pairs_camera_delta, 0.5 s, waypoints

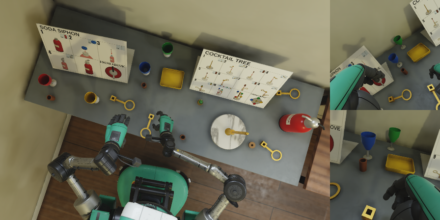R -46 50 1336, -43 -11 89, 33 -94 4, 29, tips 15 16 124, 15 78 125, 6 44 74, -10 40 66, -22 39 59. L -167 91 1057, -1 6 100, -17 98 -6, 96, tips 15 12 123, 21 -106 124, 4 -106 125, -13 -107 122, -28 -104 102. Base. Camera 1414, 1 -6 -100

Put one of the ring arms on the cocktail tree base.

R: position x=-17 y=-8 z=+36 rotation rx=-0.5 ry=-0.1 rz=+0.0 grip=+1 thumb thumb_x=+0 thumb_y=+0 thumb_z=+0 index index_x=+0 index_y=+0 index_z=+0 middle middle_x=+0 middle_y=+0 middle_z=+1 ring ring_x=+0 ring_y=+0 ring_z=+1 little little_x=+0 little_y=+0 little_z=+0 | L: position x=+0 y=+0 z=+0 | base forward=+0 left=+0 turn_left=+0.0
